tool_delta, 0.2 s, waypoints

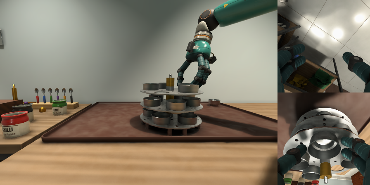R 171 19 443, -33 93 -13, 36 0 -93, 60, tips 0 -39 145, 12 37 146, -12 39 146. L -509 -16 -97, 0 100 0, -85 0 -53, 66, tips 0 42 145, 12 -41 147, -12 -40 147. Base. Head -46 7. Camera 160, 0 12 99, 100 0 0

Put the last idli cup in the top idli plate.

R500500500500500500505t500497500i500504500m500503500 L500500500500500500501t500500500i500500500m500500500 B500500500 E501500
